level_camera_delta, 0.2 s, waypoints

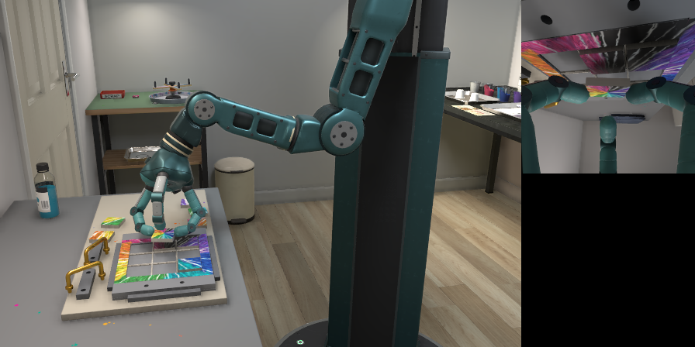R -175 382 805, -3 78 -63, 86 -30 -40, 39, tips 0 -30 137, 25 15 137, -20 12 135. Base. Camera 1150, 0 32 95, 100 1 0

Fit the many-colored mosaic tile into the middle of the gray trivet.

R507506475500482500485t500504498i495496497m501499499 B500500500
